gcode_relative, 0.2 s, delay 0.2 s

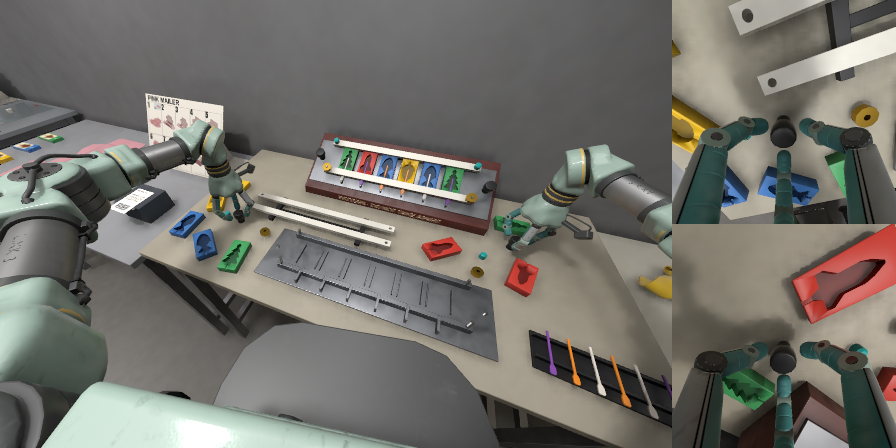R 591 -435 42, 0 0 -100, 0 100 0, 42, tips 0 -29 147, 25 15 147, -25 15 147. L 567 408 44, 0 0 -100, 0 -100 0, 41, tips 0 29 147, 25 -15 147, -25 -14 147. Base. Camera 106 13 540, 67 11 -73, 16 -99 0

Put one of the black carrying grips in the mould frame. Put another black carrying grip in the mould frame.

T1 G91 G1 X0.0 Y0.0 Z0.0 A0.0 B0.0 C0.0 S40.5
T1 M100 (thumb) 0.0 2.6 -0.5
T1 M100 (index) -2.3 -0.6 -0.2
T1 M100 (middle) 2.3 -0.6 -0.2
T2 G91 G1 X0.0 Y0.0 Z0.0 A0.0 B0.0 C0.0 S39.4
T2 M100 (thumb) 0.0 -3.1 -0.4
T2 M100 (index) -1.8 0.8 -0.5
T2 M100 (middle) 1.6 1.3 -0.1
